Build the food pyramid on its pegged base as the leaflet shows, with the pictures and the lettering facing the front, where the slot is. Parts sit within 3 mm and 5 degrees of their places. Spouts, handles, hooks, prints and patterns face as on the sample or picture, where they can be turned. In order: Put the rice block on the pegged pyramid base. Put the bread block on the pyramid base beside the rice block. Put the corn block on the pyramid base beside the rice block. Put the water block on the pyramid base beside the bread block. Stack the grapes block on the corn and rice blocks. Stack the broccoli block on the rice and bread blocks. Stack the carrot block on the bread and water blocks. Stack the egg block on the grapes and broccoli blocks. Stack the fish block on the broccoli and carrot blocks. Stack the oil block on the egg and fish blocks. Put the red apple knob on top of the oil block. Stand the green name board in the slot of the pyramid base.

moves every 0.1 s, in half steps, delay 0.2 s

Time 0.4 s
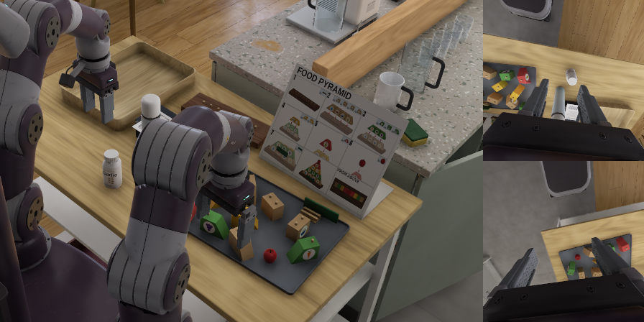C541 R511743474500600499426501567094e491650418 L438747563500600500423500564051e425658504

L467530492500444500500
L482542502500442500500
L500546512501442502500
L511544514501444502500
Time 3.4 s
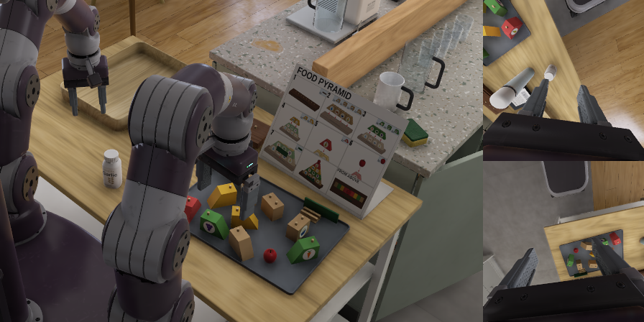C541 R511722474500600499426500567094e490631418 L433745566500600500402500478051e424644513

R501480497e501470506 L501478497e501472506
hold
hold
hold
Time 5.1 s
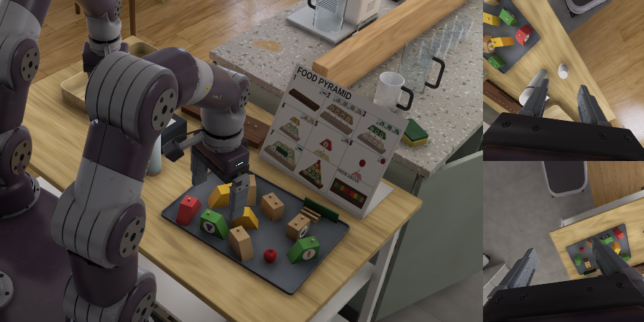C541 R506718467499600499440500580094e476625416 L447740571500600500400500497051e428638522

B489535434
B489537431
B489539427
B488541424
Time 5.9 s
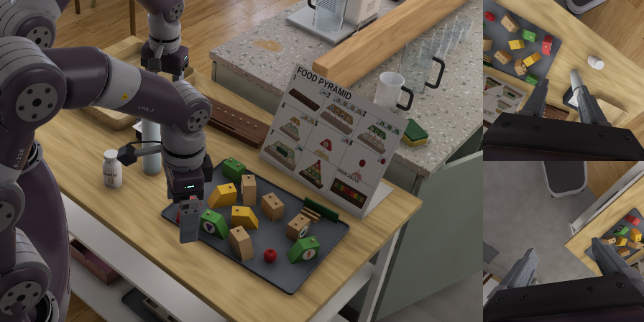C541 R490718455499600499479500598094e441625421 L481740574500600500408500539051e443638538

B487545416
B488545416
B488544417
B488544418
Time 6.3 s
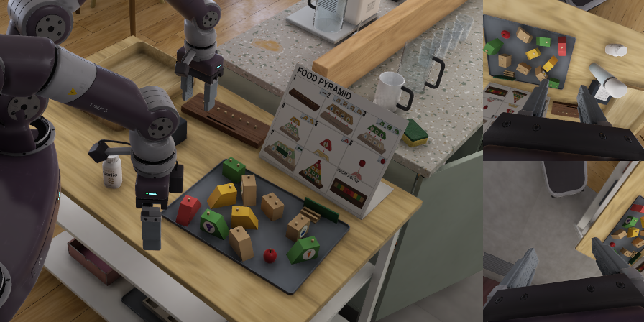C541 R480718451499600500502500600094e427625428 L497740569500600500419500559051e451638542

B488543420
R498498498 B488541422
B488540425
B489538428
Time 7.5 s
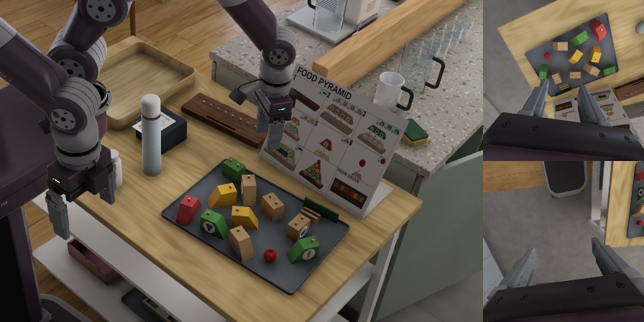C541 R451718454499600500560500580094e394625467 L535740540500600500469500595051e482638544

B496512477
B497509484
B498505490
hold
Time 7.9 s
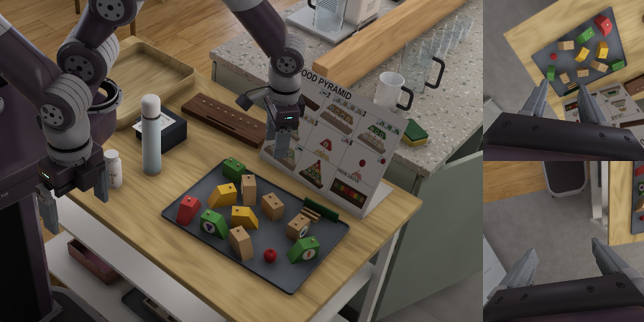C541 R448718456499600500566501575094e392625475 L539741534500600500477500597051e486638543

hold
hold
hold
hold
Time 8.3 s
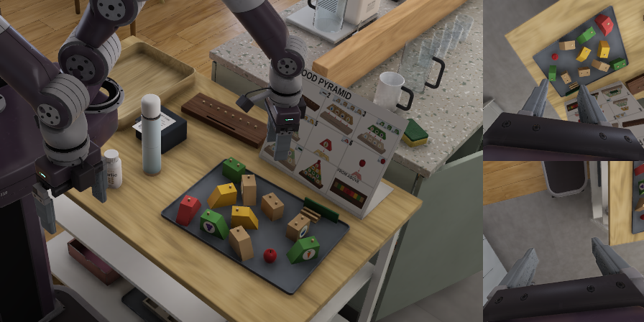C541 R447718456499600500567500574094e391625476 L539740533500600500478500598051e487638543

E504500
E520503
E549506
E583510
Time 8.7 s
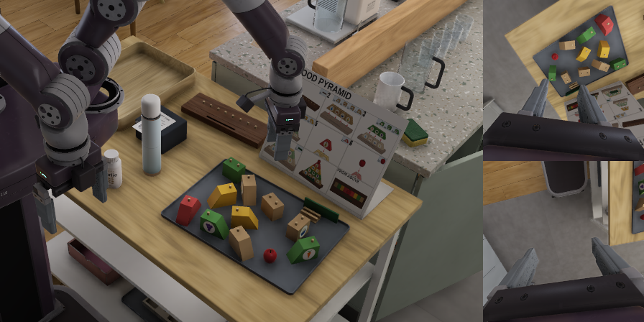C541 R448718456499600500567501574094e392625476 L539741533500600500478500598051e487638543

E613514
E634517
E643518
E639517
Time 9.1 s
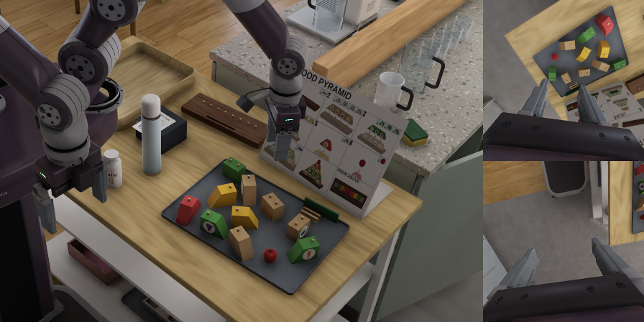C541 R448718456499600500567501574094e392625476 L539740533500600500478500598051e487638543

E623515
E596512
E560508
hold
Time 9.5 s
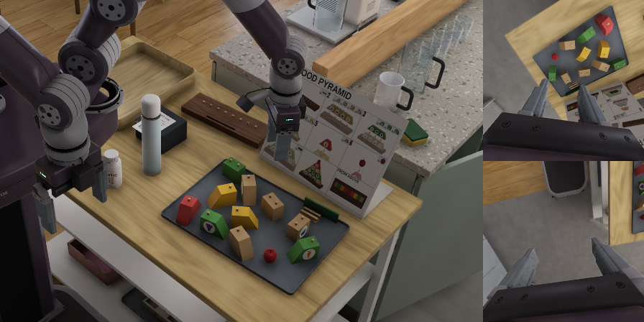C541 R448718456499600500567501574094e392625476 L539740533500600500478500598051e487638543

hold
hold
hold
hold
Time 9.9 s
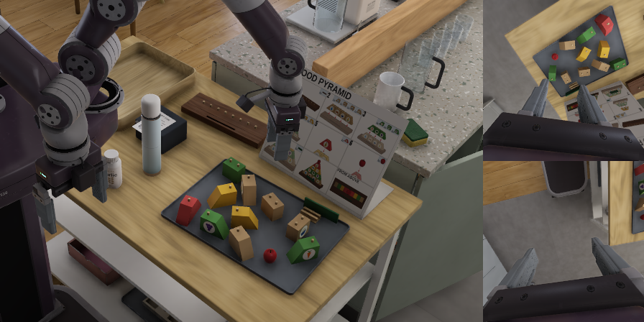C541 R448718456499600500567501574094e392625476 L539740533500600500478500598051e487638543

hold
L511522502
L527548505
L544576509
L556596509500494500500
L562606510501474498500
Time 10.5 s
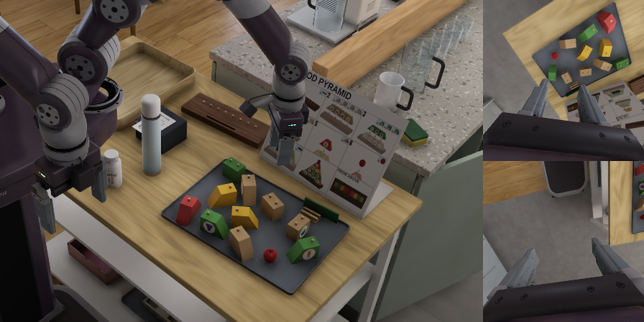C541 R447718456499600500567500574094e391625476 L543748534500600500478500598051e495646542

L562610510501454498500
L561610512499444497500
L559610511499440497500
L556610509499442497500
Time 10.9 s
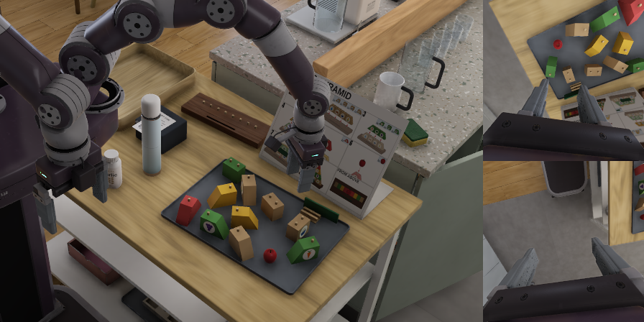C541 R448718456499600500567500574094e391625476 L557771536499600500456499590051e510668542

L547608508500448496500
L532588506500466496500
L515562502499486497500
L504530500
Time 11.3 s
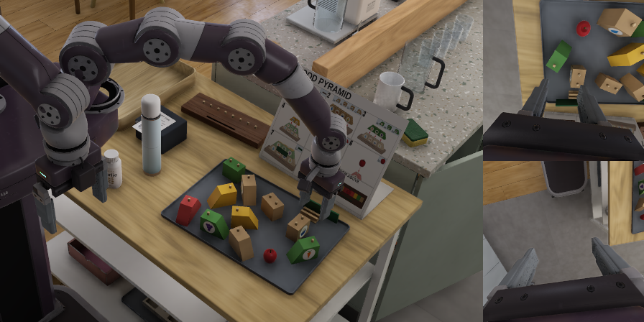C541 R448718456499600500567500574094e391625476 L569795538499600500424499566051e518693543

L500508500
L498498499501500498500
hold
hold
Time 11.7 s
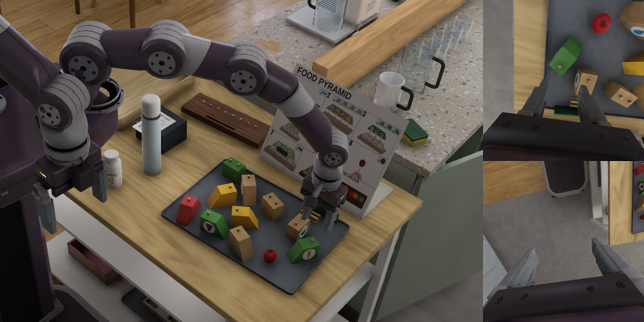C541 R447718456499600500567500574094e391625476 L570801538500600500422500563051e518698543

L481490516
L463490533
L455522538
L457558532
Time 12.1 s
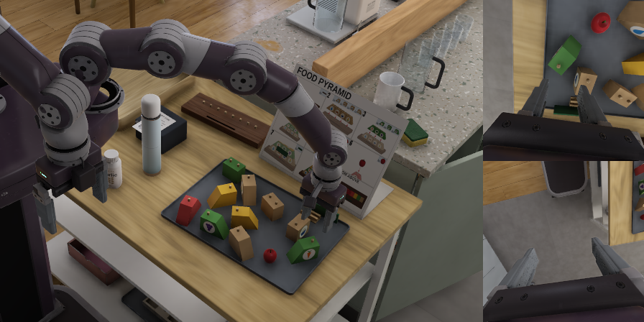C541 R448718456499600500567501574094e391625476 L569800539500600500422500563051e518696544

L472566518
L490554505
L496530500
hold
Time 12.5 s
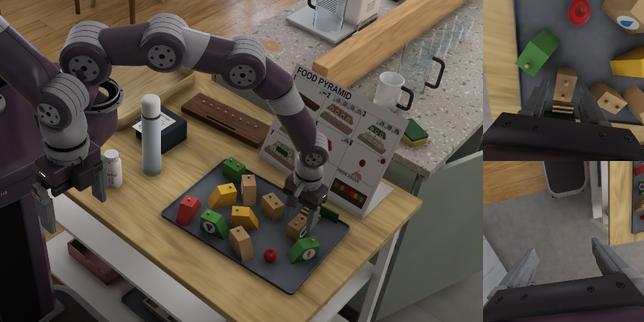C541 R447718456499600500567501574094e391625476 L561810546500600500422500563051e518699548

hold
L497496501
L497498501500500500475
hold
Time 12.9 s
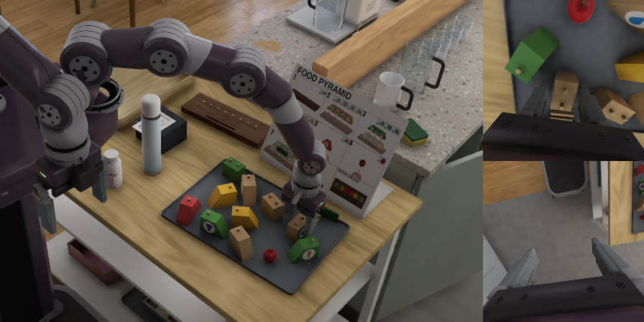C541 R447718456499600500567500574094e391625476 L561814546500600500422500563051e518702548

hold
hold
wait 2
L498472503
L494446510
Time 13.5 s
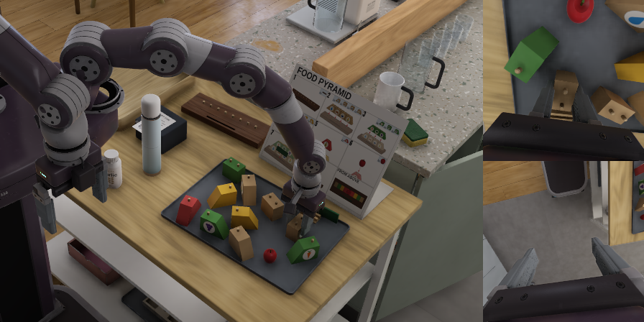C541 R448718456499600500567501574094e391625476 L561814546500600500422500563032e518703548

L481428531500510500500
L468424555500522500500
L455436580500534500500
L448454595502546501500
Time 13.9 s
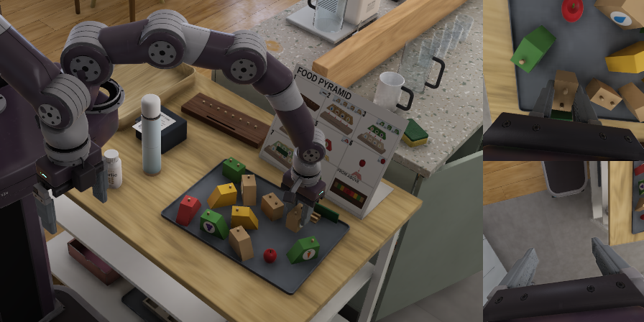C541 R448718456499600500567501574094e391625476 L558803551501600500426501567032e516687552

L446470603502552501500
L445482607501552503500
L447488608502552501500
L449492609502554501500
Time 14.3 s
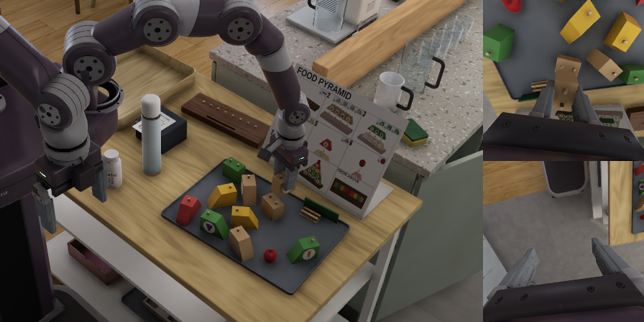C541 R448718456499600500567501574094e392625476 L548794571501600499453501588032e511677567

L450496610502554501500
L454498613502552501500
L457502615502552501500
L462506615501554498500
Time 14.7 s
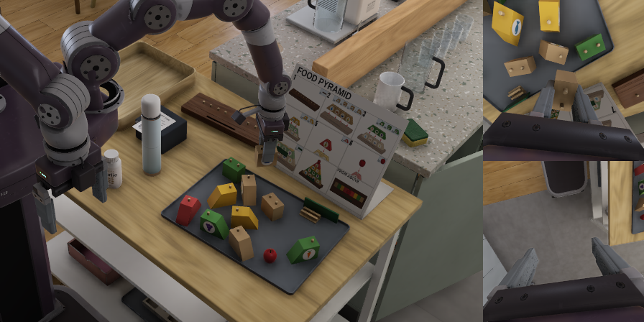C541 R447718456499600500567500574094e392625476 L537793595501600499490501600032e505676583

L463508613501554498500
L466510615503552499500
L468512616502548501500
L469516615502544501500
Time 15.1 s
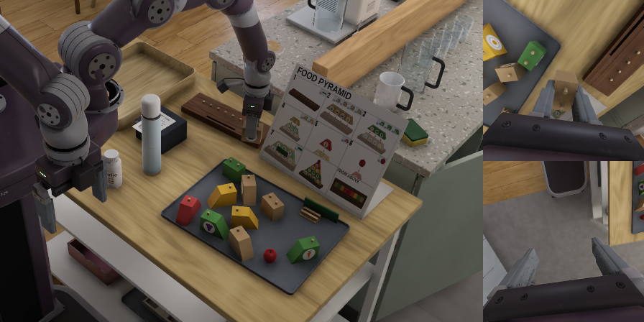C541 R447718456499600500567500574094e391625476 L529795620501600499529501596032e498681598

L473518612503530499500
L475518605503516499500
L480522577503508499500
L487524548
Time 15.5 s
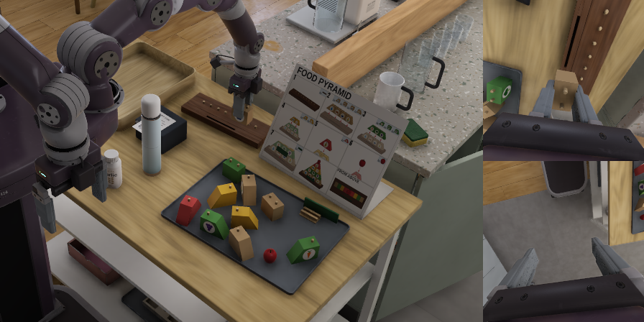C541 R447717456499600500567500574094e391625476 L524799644500600499554501584032e491693610

L492514524
hold
L498498499
hold
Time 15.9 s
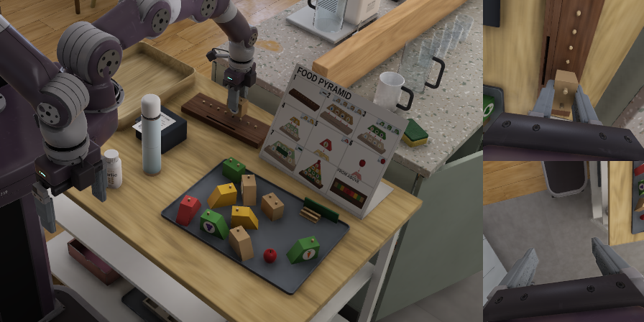C541 R447717456499600500567500574094e391625476 L521803654500600500555500583032e489700613

hold
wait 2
L501498498
hold
hold
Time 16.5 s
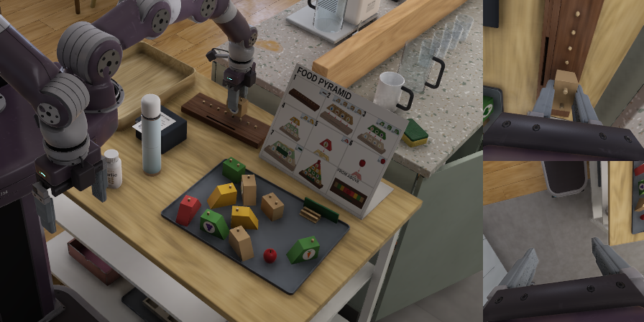C541 R447718456499600500567501574094e391625476 L521803654500600500555500583032e489700613

hold
L499502497
L499508497500502500500
L499512497
L500512496501502498500
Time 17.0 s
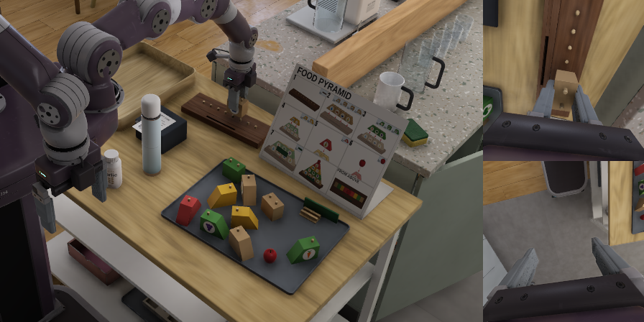C541 R447718456499600500567501574094e391625476 L522804653500600500556500583032e489701613

L498510496
L498506499
L498506499
L499508497
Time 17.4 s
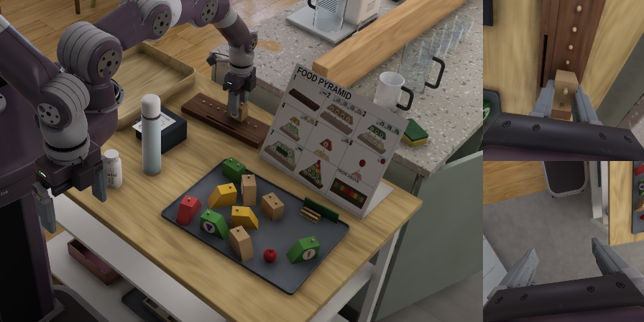C541 R447718456499600500567501574094e391625476 L522806653501600500557500582032e489703613

L498510499
L498510499
hold
hold
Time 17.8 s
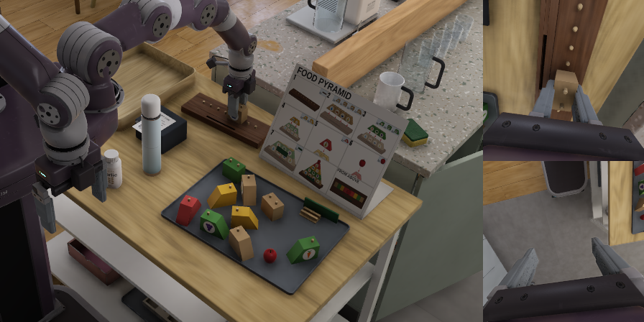C541 R447718456499600500567501574094e391625476 L522809653501600500557500582032e489706613

hold
L498502499498500499513
hold
L499500497500500500500
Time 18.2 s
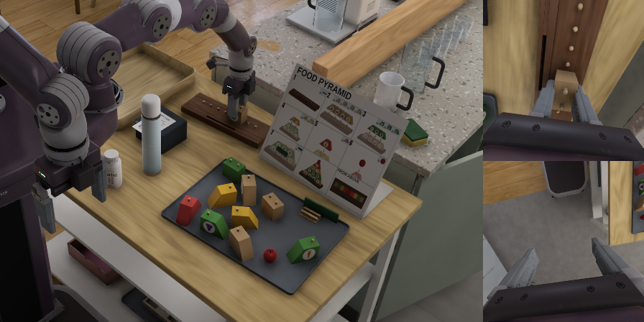C541 R447718456499600500567500574094e391625476 L522809653501600500557499582032e489706613

hold
hold
hold
hold
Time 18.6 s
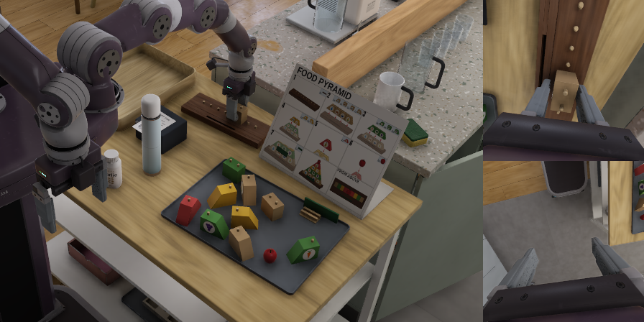C541 R447718456499600500567501574094e391625476 L522810653501600500557500582045e489706613

L499470497500500500506
L501442491
L509422463
L517420428499502502500
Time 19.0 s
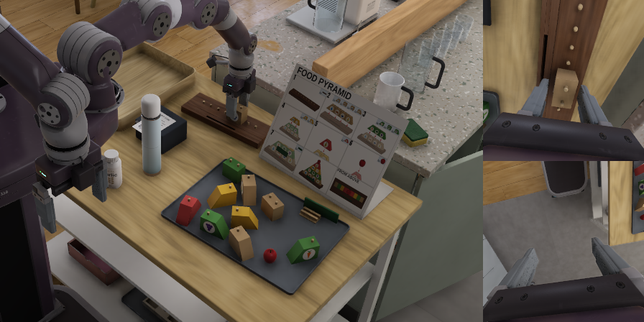C541 R447717456499600500567501574094e391625476 L522804652501600500557499582051e489700612

L522434400502510504500
L525456384503518507500
L528474376504522509500
L526484375505524510500
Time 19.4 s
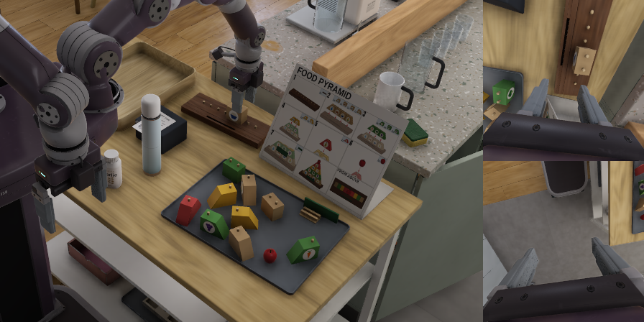C541 R447718456499600500567501574094e391625476 L526792636500600502561499579051e493684606

L526490375506524509500
L529494374506524506500
L530500375506524506500
L530504375506522506500
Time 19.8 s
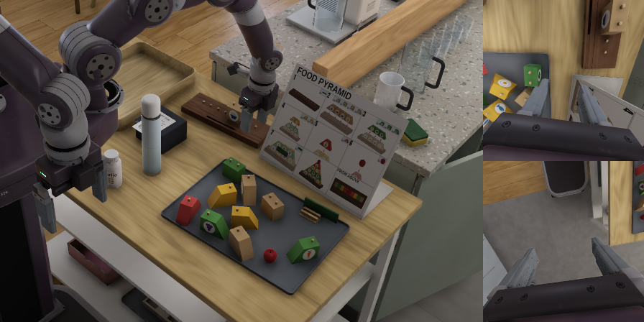C541 R447718456499600500567501574094e391625476 L532789610494600508573499568051e501674589

L530512375506520506500
L531520378504516505500
L528532383
L525544395
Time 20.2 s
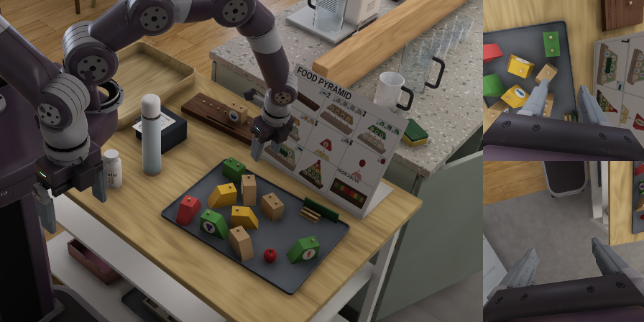C541 R447718456499600500567501574094e391625476 L541792580491598515584499555051e510676565

L518550429
L507548462
L500530486
hold
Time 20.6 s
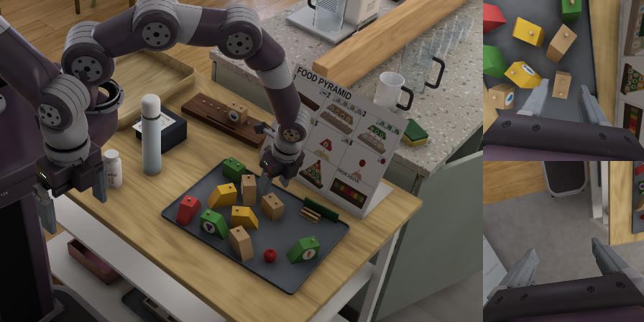C541 R448718456499600500567501574094e391625476 L545802564490598515584500554051e514686554

L498498499
hold
L498502499500502500500
L500520500
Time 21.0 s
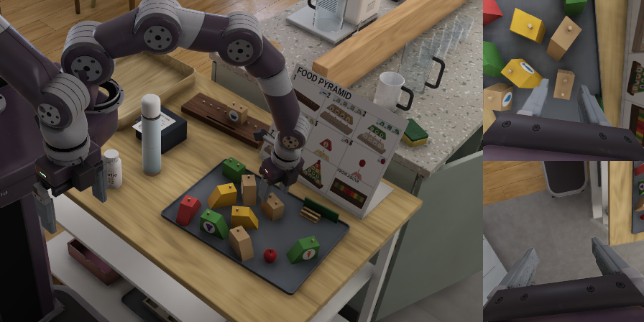C541 R447718456499600500567500574094e391625476 L545803564491599514584500554051e514687554

L500540500
L500546500
L500540500501502498500
L497522501
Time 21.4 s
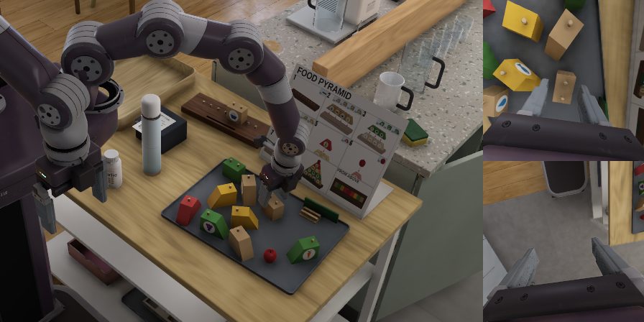C541 R448718456499600500567500574094e391625476 L545809564490598514585500553051e515692554

L497506501
hold
hold
hold
hold
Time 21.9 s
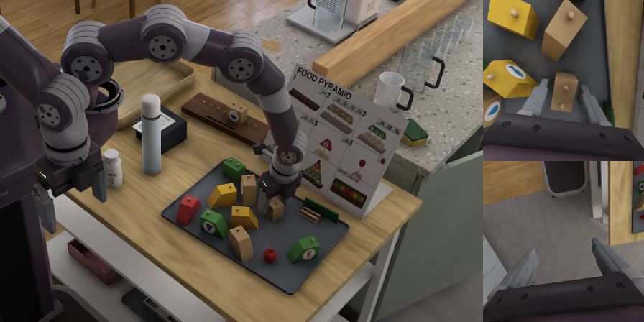C541 R448718456499600500567501574094e391625476 L545814564491598515585500553051e516698554

L498498499500500500475
hold
hold
hold
hold
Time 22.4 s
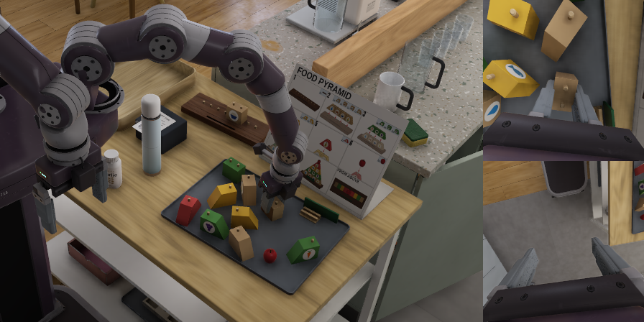C541 R448718456499600500567501574094e391625476 L545814564491598515585500553032e516698554

L497496501500500500494
hold
hold
hold
L498498499
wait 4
L497496501
hold
hold
hold
L495470504500498500500
L492442514500494500500
